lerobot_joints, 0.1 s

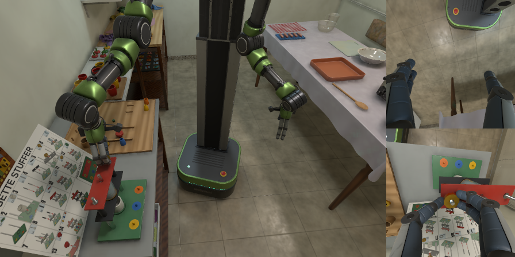R joints 1 49 36 -15 -109 -31, 704 -249 232, 18 9 -98, 87 46 20, 20, tips 0 -19 146, 12 18 147, -12 18 147. L joints 47 -18 90 -28 -100 -45, 170 390 24, 0 0 -100, -100 0 0, 126, tips 0 75 145, 12 -74 147, -12 -74 147. Torso joints 816. Base. Camera 1054 169 809, -68 -20 -70, -26 97 -2
{"right_j1.pos": 1.4, "right_j2.pos": 48.6, "right_j3.pos": 35.7, "right_j4.pos": -14.5, "right_j5.pos": -108.7, "right_j6.pos": -30.7, "right_grip.pos": 16, "right_thumb_x.pos": 0.0, "right_thumb_y.pos": -19.5, "right_thumb_z.pos": 145.6, "right_index_x.pos": 11.5, "right_index_y.pos": 18.5, "right_index_z.pos": 146.6, "right_middle_x.pos": -11.5, "right_middle_y.pos": 17.7, "right_middle_z.pos": 146.6, "left_j1.pos": 47.0, "left_j2.pos": -18.2, "left_j3.pos": 90.1, "left_j4.pos": -28.3, "left_j5.pos": -100.3, "left_j6.pos": -44.8, "left_grip.pos": 100, "left_thumb_x.pos": 0.0, "left_thumb_y.pos": 75.2, "left_thumb_z.pos": 145.4, "left_index_x.pos": 11.5, "left_index_y.pos": -74.1, "left_index_z.pos": 146.5, "left_middle_x.pos": -11.5, "left_middle_y.pos": -74.1, "left_middle_z.pos": 146.5, "t1.pos": 815.9, "forward.pos": 0.0, "left.pos": 0.0, "turn_left.pos": 0.0}

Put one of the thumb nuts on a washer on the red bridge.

{"right_j1.pos": 2.9, "right_j2.pos": 50.5, "right_j3.pos": 32.0, "right_j4.pos": 4.6, "right_j5.pos": -110.9, "right_j6.pos": 9.4, "right_grip.pos": 4, "right_thumb_x.pos": 0.0, "right_thumb_y.pos": -12.5, "right_thumb_z.pos": 143.6, "right_index_x.pos": 11.5, "right_index_y.pos": 13.6, "right_index_z.pos": 145.2, "right_middle_x.pos": -11.5, "right_middle_y.pos": 10.5, "right_middle_z.pos": 143.7, "left_j1.pos": 46.9, "left_j2.pos": -18.2, "left_j3.pos": 90.1, "left_j4.pos": -28.2, "left_j5.pos": -100.4, "left_j6.pos": -44.8, "left_grip.pos": 100, "left_thumb_x.pos": 0.0, "left_thumb_y.pos": 75.2, "left_thumb_z.pos": 145.4, "left_index_x.pos": 11.5, "left_index_y.pos": -74.1, "left_index_z.pos": 146.5, "left_middle_x.pos": -11.5, "left_middle_y.pos": -74.1, "left_middle_z.pos": 146.5, "t1.pos": 815.8, "forward.pos": 0.2, "left.pos": 0.0, "turn_left.pos": 0.0}
